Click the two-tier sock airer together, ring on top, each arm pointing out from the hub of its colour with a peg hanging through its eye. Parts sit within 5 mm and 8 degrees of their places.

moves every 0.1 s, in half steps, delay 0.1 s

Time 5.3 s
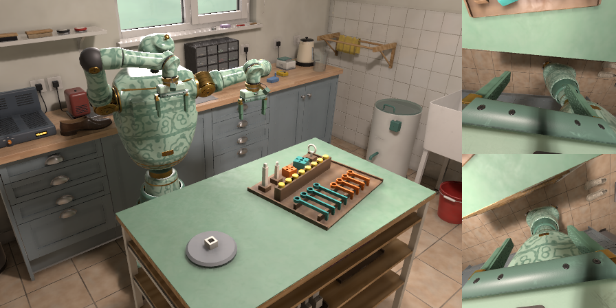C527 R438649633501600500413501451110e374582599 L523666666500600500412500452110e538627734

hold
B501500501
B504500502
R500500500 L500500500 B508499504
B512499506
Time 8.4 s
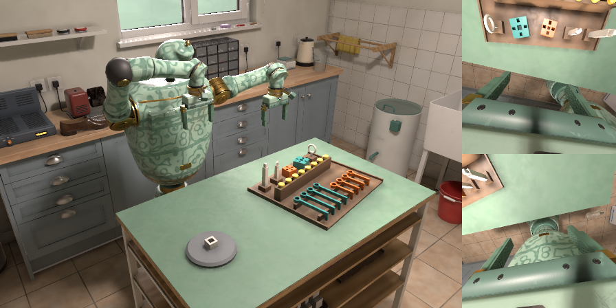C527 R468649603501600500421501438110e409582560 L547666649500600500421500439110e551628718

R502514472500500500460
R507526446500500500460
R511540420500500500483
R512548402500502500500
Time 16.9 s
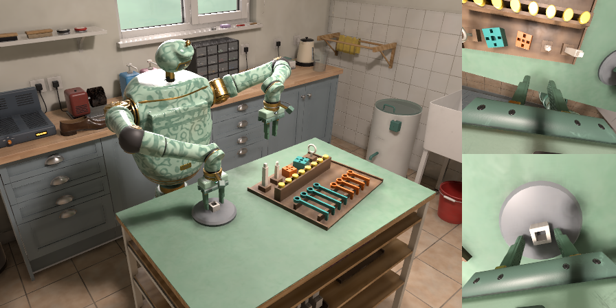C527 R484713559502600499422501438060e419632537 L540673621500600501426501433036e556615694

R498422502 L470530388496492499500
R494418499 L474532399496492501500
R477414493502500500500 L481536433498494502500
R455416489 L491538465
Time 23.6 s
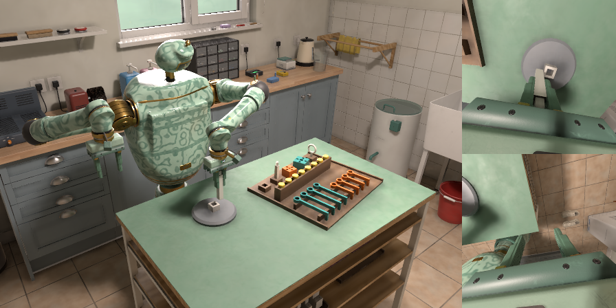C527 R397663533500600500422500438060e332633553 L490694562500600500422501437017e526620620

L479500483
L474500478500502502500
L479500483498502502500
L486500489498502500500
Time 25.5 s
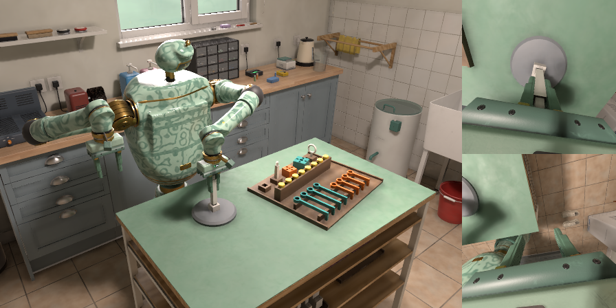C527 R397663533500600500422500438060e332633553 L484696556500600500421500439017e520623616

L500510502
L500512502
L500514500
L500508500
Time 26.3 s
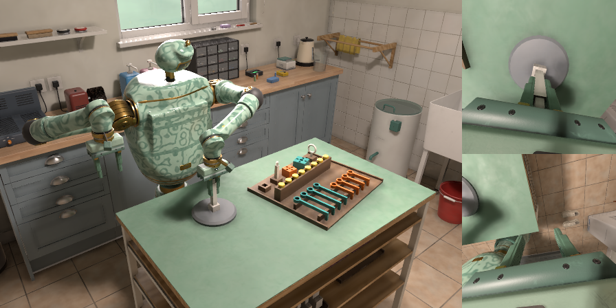C527 R397663533500600500422500438060e332633553 L484699556500600500421500439017e520625615

L500526500
L500528500
L500522500e496506497
L500528500
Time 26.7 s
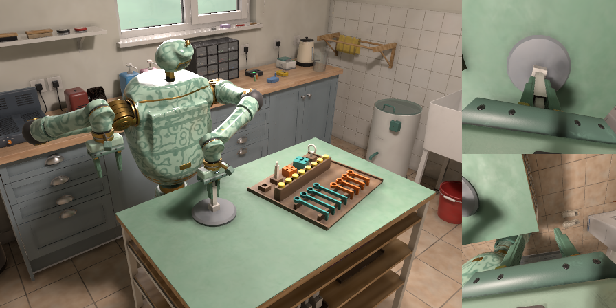C527 R397663533500600500422500438060e332633553 L484703556500600500421500439017e520627615

L500534500
L500536500
R503500496 L500532500
L500522500
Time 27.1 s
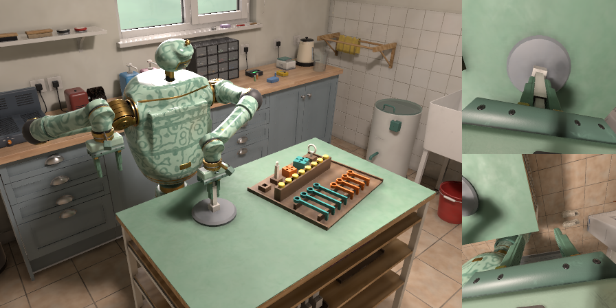C527 R397663534500600500422500438060e332632553 L484703556501600500421500439018e520627615

L500508500
L500498500
L500488500
L500486500
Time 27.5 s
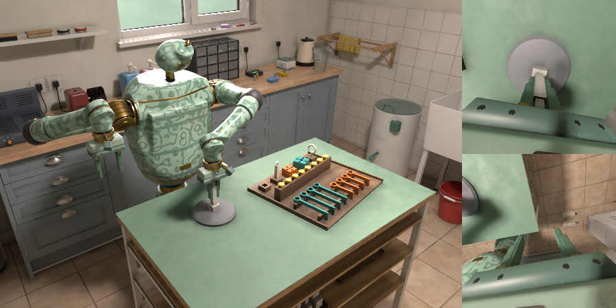C527 R397663533500600500422500438060e332633553 L484703556501600500421500439017e520627615

hold
hold
hold
L500486500502502502519
hold
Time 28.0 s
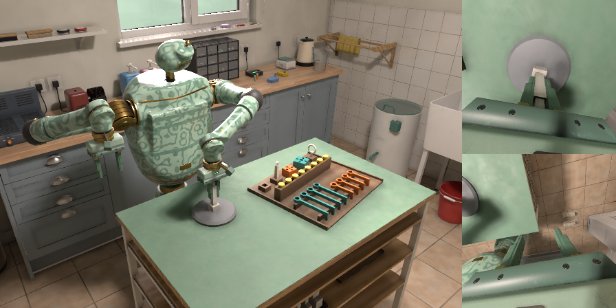C527 R398663533500600500422500438060e332632553 L484703556501600500421500439018e520626615

hold
hold
L500498502
L500484502
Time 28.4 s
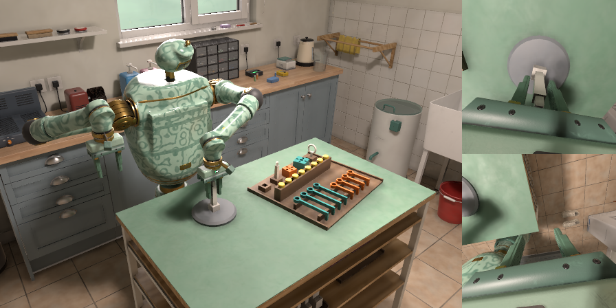C527 R397663533500600500422500438060e332632553 L484701556500600500420500440036e520626615

L500466502
L500448502
L500436502
L504430503
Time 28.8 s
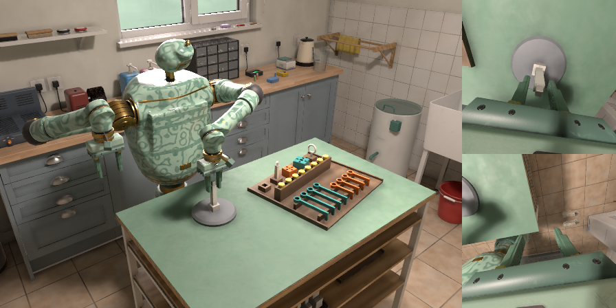C527 R397663533500600500422500438060e332632553 L484692556500600500420500440036e520622616

L510434510500504500540
L536452534500512498500
L561472558500522498500
L584494575502530500500
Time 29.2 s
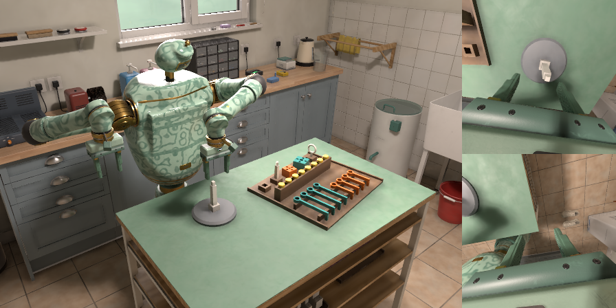C527 R397663533500600500422500438060e332632553 L489680561501600500416500445076e524614621

L596512586502532500500
L600518588502534500500
L601520591502536500500
L600520590502536498500
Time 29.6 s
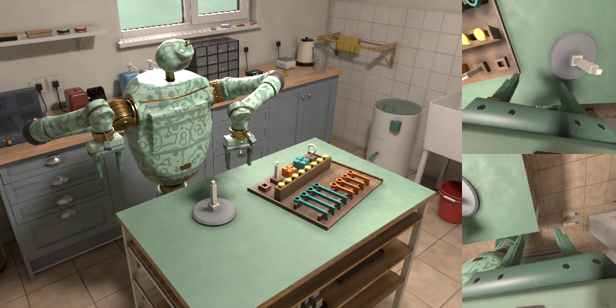C527 R397663533500600500422500438060e332633553 L510682580500600500405500468076e543616639

L599520592502536498500
L601520593502534500500
L601520593502534498500
L601520593502536498500
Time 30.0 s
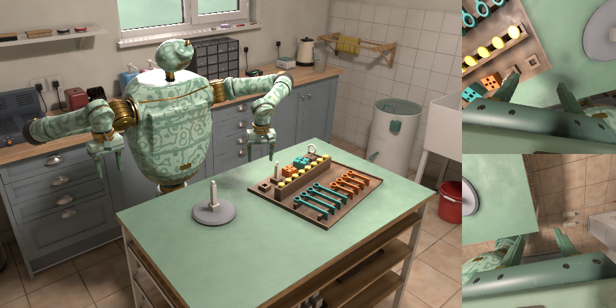C527 R397663533500600500422500438060e332633553 L532686600499600500400499494076e557623664

L601520591502536498500
L600520590502534498500
L599520592500534498500
L601520593500534498500
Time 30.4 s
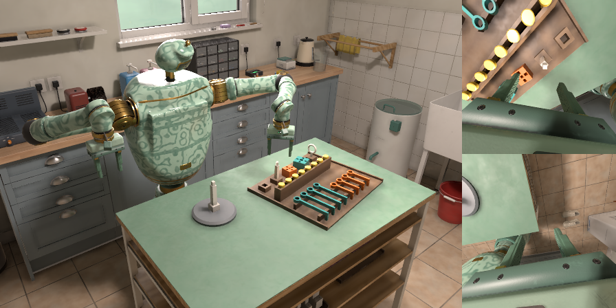C527 R397663533500600500422500438060e332633553 L554690620500600500402500521076e560632688

L599524592502534498500
L593534585502534498500
L582546575502530498500
L557554551500518498500
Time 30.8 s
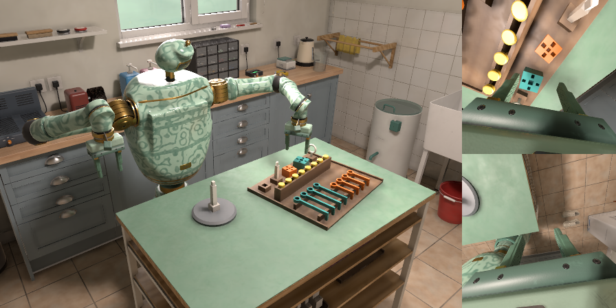C527 R397663533500600500422500438060e332633553 L575697639500600500411500546076e557638707

L529554527500508498500
L510538510500504498500
L502520502
L500510500
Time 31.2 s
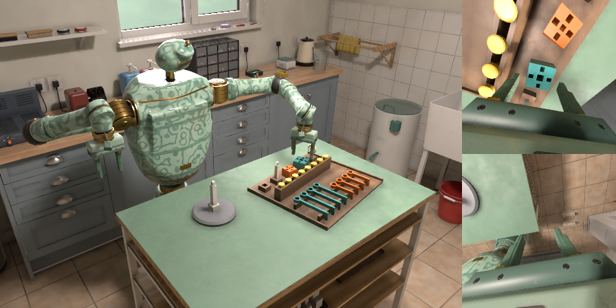C527 R398663533500600500422500438060e332632553 L580706644500600500414500552076e555641710

L500506502
L500504502
L500502500
hold
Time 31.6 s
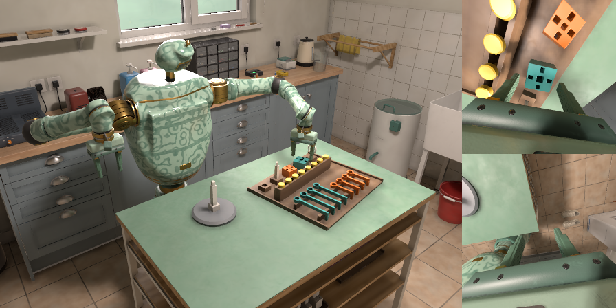C527 R398663533500600500422500438060e332632553 L580708644501600500414500551076e555641710

hold
hold
L498506500
L496516499
L496530501500500502500
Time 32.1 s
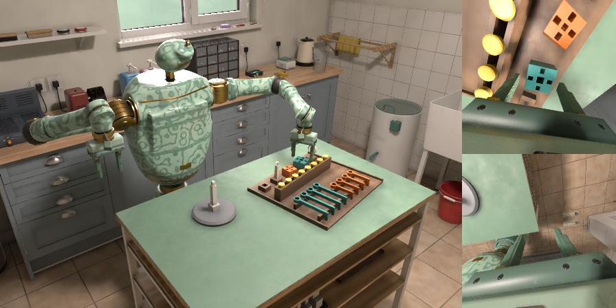C527 R397663533500600500422500438060e332632553 L580709644500600500414500551076e556641710

L498538502
L498534500
L500526500
L500514500
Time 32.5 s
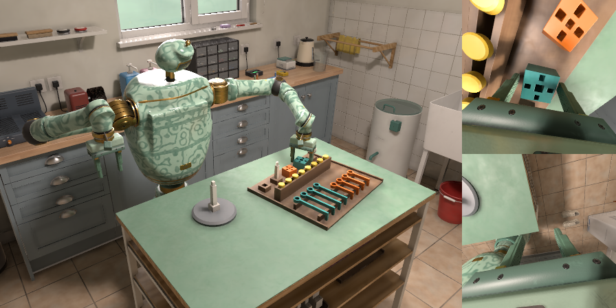C527 R398663533500600500422500438060e332632553 L580716644499600500414499551076e556643709

L500506500500500500460
L500500500500500500460
L500500502500500500460
L500498502500500500490
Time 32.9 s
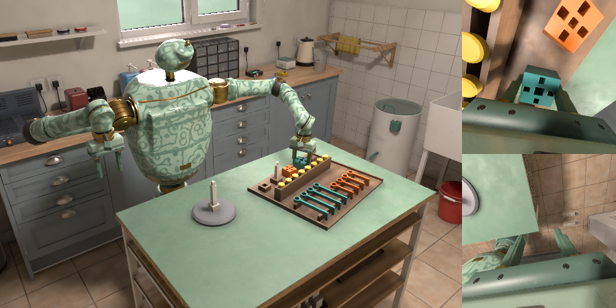C527 R397663533500600500422500438060e332632553 L580718644499600500414499551058e556644708

L498496502500500500490
L498482500500500500490
L498464498e499484506
L489434492
L477408481500502500500
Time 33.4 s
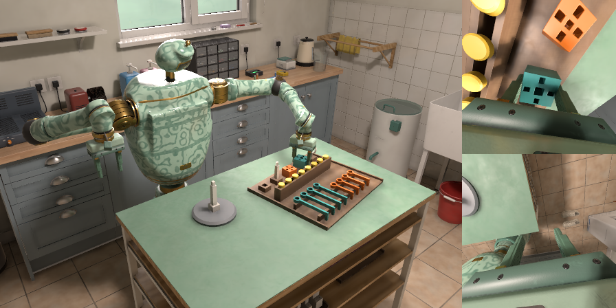C527 R398663533500600500422500438060e332633553 L580714644499600500414500551058e556642709

L455402462502506500500
L435406441502508500500
L421424428502510500500
L413438420500510502500
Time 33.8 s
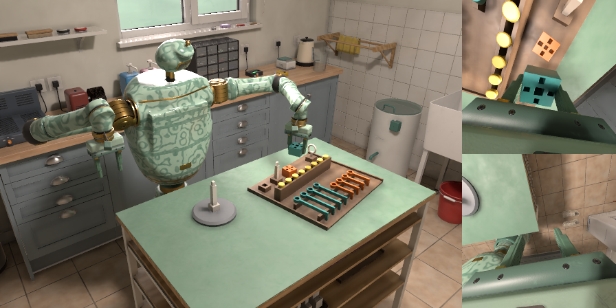C527 R397663533500600500422500438060e332632553 L571694636500600500416500554058e557637706

L407454417500510502500e513464417
L402464414500510500500
L402474414500512500500
L400480412500512502500
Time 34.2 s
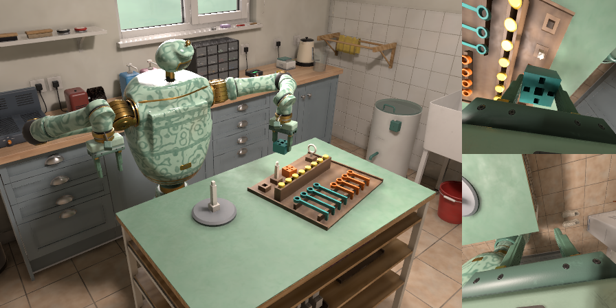C527 R398663533500600500422500438060e332632553 L551683617501600501420500561058e560630688

L400482412500512502500
L398486411500512502500
L399488409498510502500
L397486409498510502500
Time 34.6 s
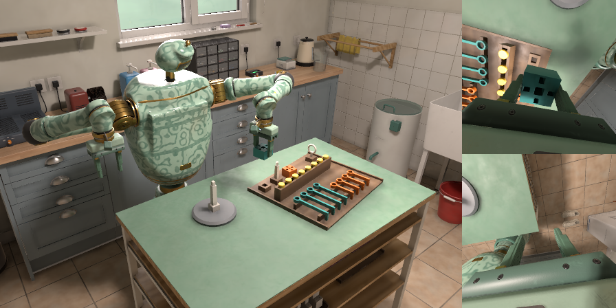C527 R398663533500600500422500438060e332632553 L532680600500600502426499567058e557624663

L398486411498512502500
L400488414498512502500
L400488412498512502500
L400488412498512500500
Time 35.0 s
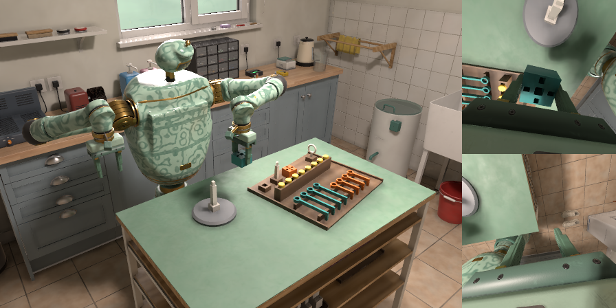C527 R397663533500600500422500438060e332632553 L508677578500600502432499573058e545620639

L407492419498510500500
L417498429498508502500
L443514451498506502500
L471528473498504502500
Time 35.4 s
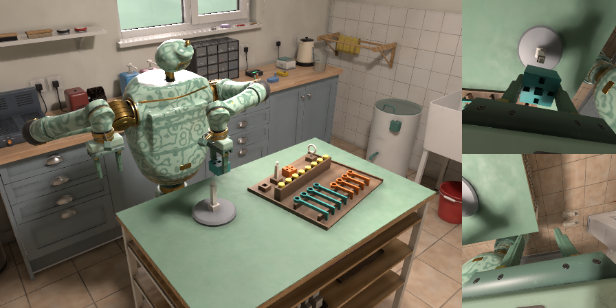C527 R397663533500600500422500438060e332632553 L488675560500600502438499578058e526620620

L490524490
L498516500
L500510502
L500506500
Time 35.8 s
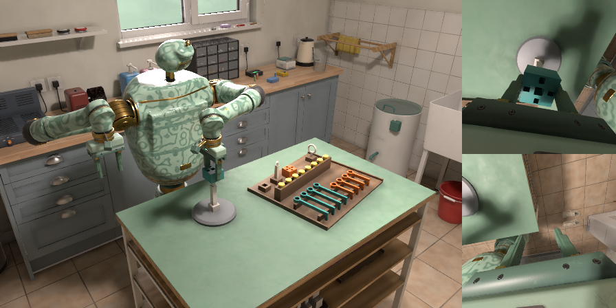C527 R398663533500600500422500438060e332633553 L484680557500600501439499580058e522623617

hold
hold
L500500502
hold
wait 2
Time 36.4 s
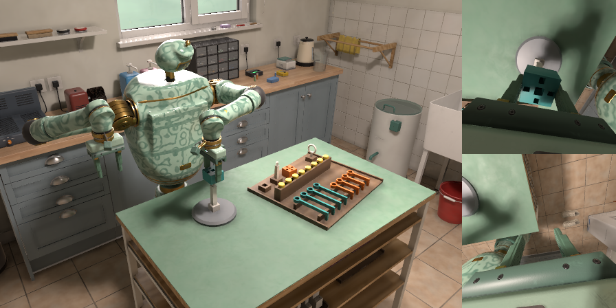C527 R397663533500600500422500438060e332633553 L484681557500600501439499580058e522624617

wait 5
L498502502498500500500
L496508501498500498500
L498508502
L500508500
L500508500
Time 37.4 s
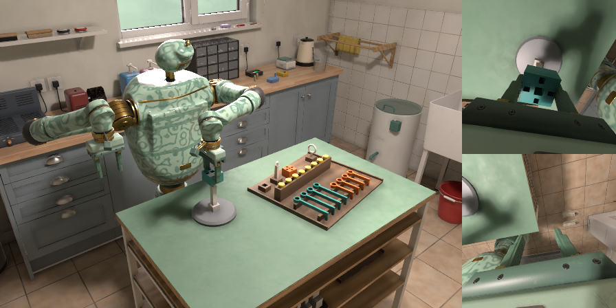C527 R397663533500600500422500438060e332633553 L483682557501600500439500580058e522625616

L500508500
L500510502
L500512502
hold
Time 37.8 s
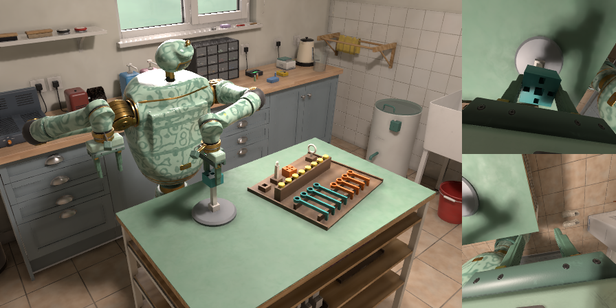C527 R397663533500600500422500438060e332633553 L483685556501600500439500580058e522626616

hold
hold
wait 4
L500504502
L500510502
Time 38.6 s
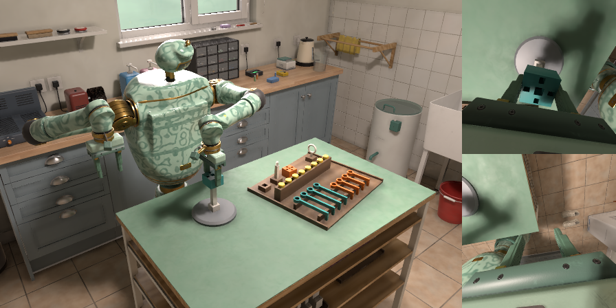C527 R397663533500600500422500438060e332633553 L483686556501600500439500580058e523627616

L500516502
L498518502
L500526502500500500500
L500530502
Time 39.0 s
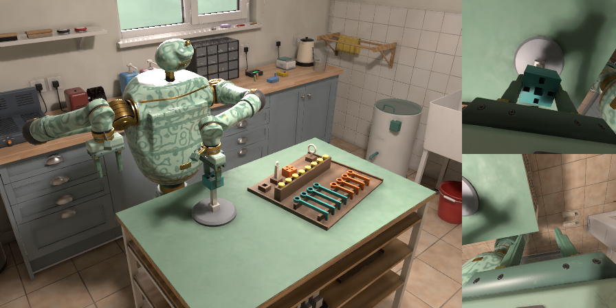C527 R397663533500600500422500438060e332632553 L483687557501600500439501579058e523628616

L500530502
hold
L500520502
L498508502
L498498502
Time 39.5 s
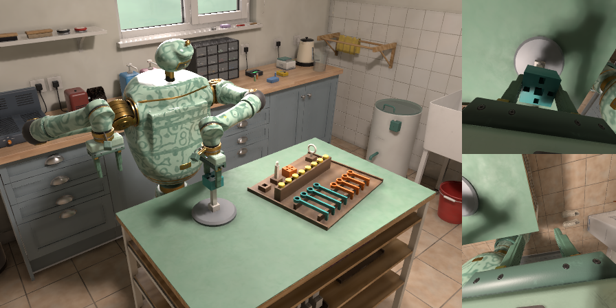C527 R397663533500600500422500438060e332633553 L483687556500600500439501579058e523628616

L497488504
L497486504
hold
hold
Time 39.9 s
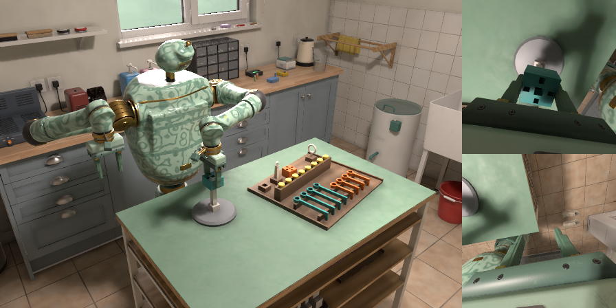C527 R398663533500600500422500438060e332633553 L483687556500600500439500579058e523628616

L497486504500500500518
hold
hold
L502500500
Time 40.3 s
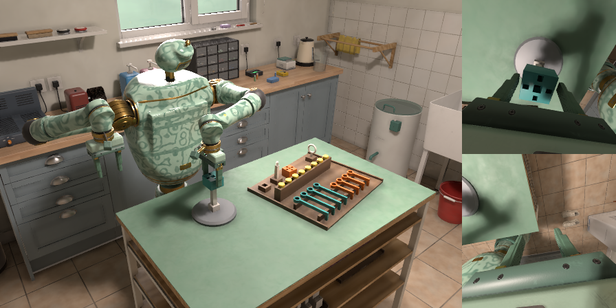C527 R397663533500600500422500438060e332632553 L483685557500600499439501579076e523627616

L502494498
L500480500
L500464502
L500448502
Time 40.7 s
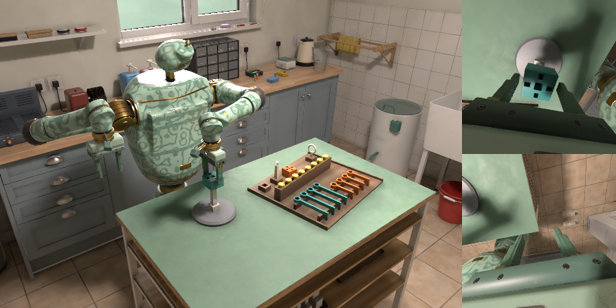C527 R397663533500600500422500438060e332633553 L483683557500600500439500579076e523626616

L500438502
L500436502
L500442500
L500458500
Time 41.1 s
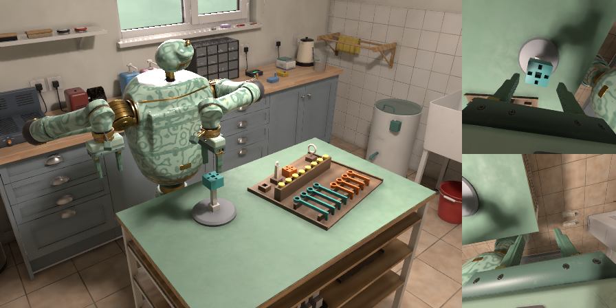C527 R397663533500600500422500438060e332633553 L483669557500600500439500579076e521618618

L500474502
hold
hold
hold
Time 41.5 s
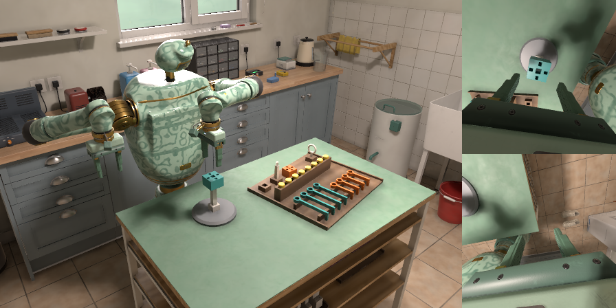C527 R397663533500600500422500438060e332633553 L483664557500600500439500579076e520614618

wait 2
B498502495
B496505486
B493508477
B490511467
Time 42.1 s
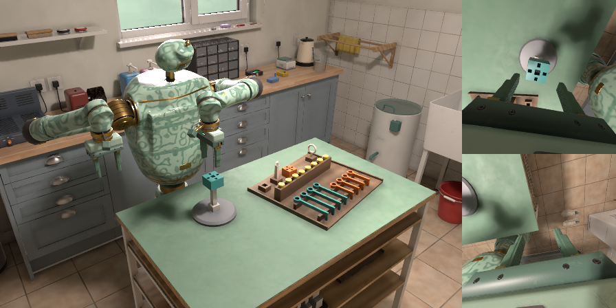C527 R395663535500600500421500439060e330633556 L482665557500600500441500581076e519614618

B487514458
B485517450
B483520443
B481522436
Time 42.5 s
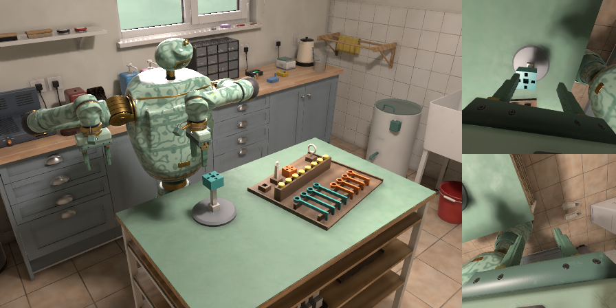C527 R381663547500600500414500450060e319633577 L470665558500600500451500587076e515614614

B480524431
B479526426
B477527422
B477527422
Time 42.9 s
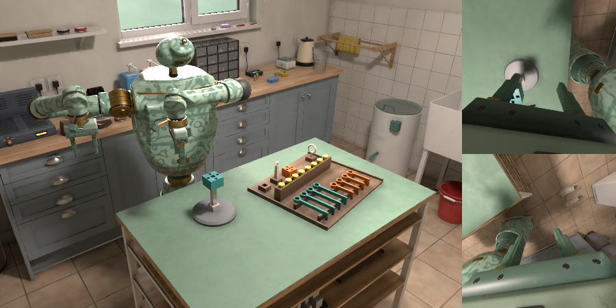C527 R365663568500600500406500466060e308633614 L454665563500600500468500595076e507614609

B477528421
B477527423
B478526425
B479526427
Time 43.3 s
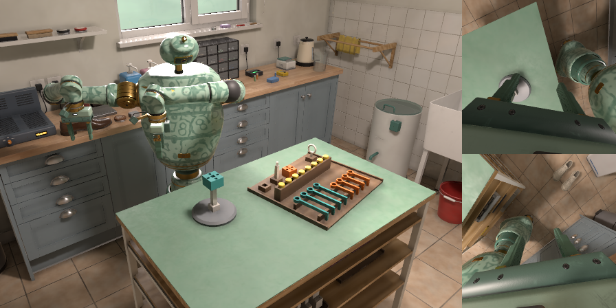C527 R347663605500600500400500493060e304633659 L432665576500600500495500600076e497614606

B480524432
B481521437
B483519443
B486517452
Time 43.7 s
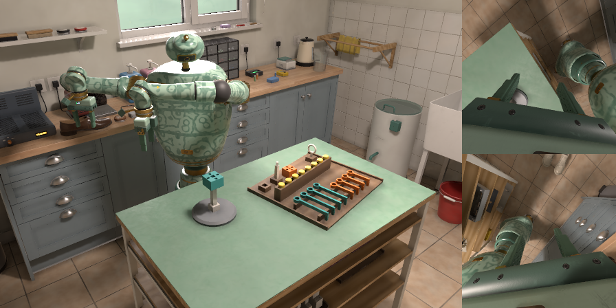C527 R342663633500600500401500512060e311633698 L419665588500600500514500599076e487614605

B488514460
B490511469
B493507479
B497504488
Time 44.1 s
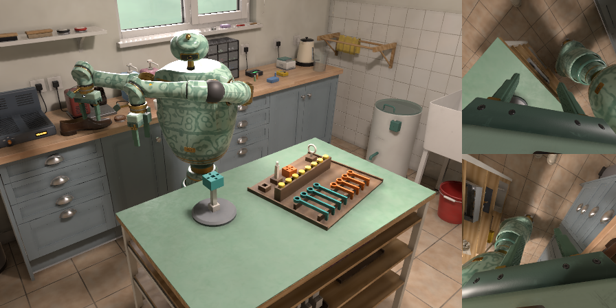C527 R341663655500600500404500527060e318633720 L410665599500600500529500596076e482614606

hold
hold
hold
hold
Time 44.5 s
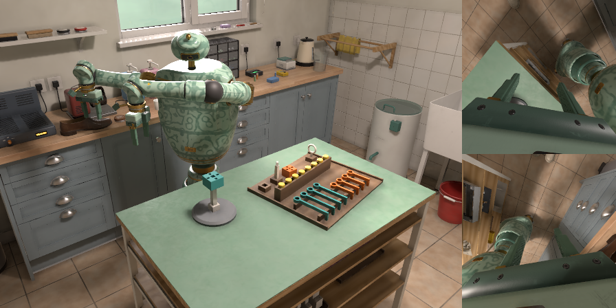C527 R341663658500600500404500529060e320633723 L409665600500600500531500595076e481614606

hold
hold
hold
R500508500e499514496 L500510500e499512496
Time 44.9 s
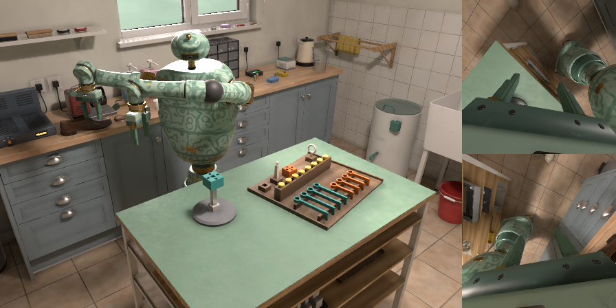C527 R341663658500600500404500529060e320633723 L409665601500600500531500595076e481614606

R500526500e495536493 L500526500e498530489
R498542498502500500500e496554491 L500542498e499544484
R498548498e496558491 L500548498e500548482
R505568507509500498500e497554495 L500548500e499546484
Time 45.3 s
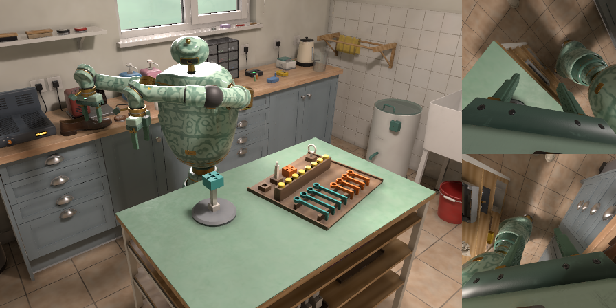C527 R341667658500600500404500529060e319640722 L409669601500600500531500595076e481621603

R507564508509500496500e496546497 L502540502e501536486
R501522494496500501500e497536493 L502526502e500526490
R498492489491500502500e496518497 L502508502
Re500504500
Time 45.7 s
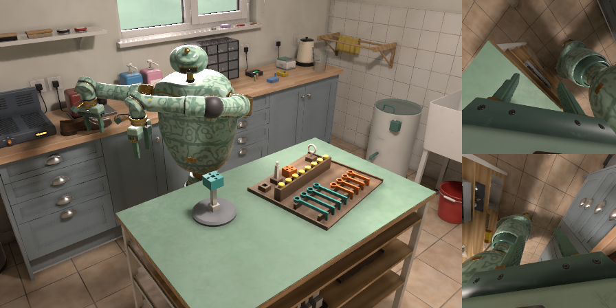C527 R341679657501600502404500529060e318650721 L409680600500600500531500595076e481629600

R502498502
L502502502
hold
L504502501500500500460
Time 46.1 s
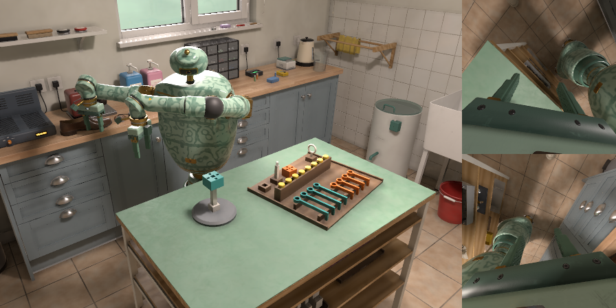C527 R341678657501600501404501529060e318650720 L409679601500600499531500595076e481629600

L516502499500502500460
L534502495500502500469
L564506489500504500500
L593510485500506500500
